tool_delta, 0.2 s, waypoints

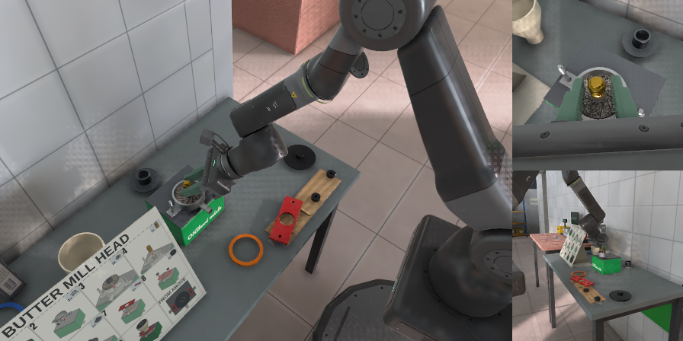R -134 726 531, -75 66 5, 7 0 100, 31. Base. Camera 868, 2 78 62, 100 -3 0

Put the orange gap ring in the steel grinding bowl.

R504498482503500497540 B500500500
